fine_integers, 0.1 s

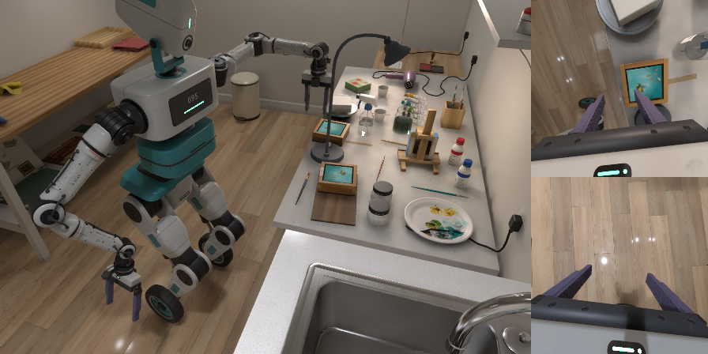R 48 -427 430, 0 -34 -94, -100 0 0, 128. L 330 571 875, 0 0 -100, 99 14 0, 70. Base. Camera 963 -838 1651, -43 67 -60, 85 53 -2
4827,-42710,43024,20375,-20277,3578,12800,33000,57064,87459,-20588,-23705,37,6961,0,0,0

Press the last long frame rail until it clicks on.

4842,-42700,42995,20375,-20280,3580,12800,33044,57078,87719,-20591,-23718,10,6961,-6,0,-1
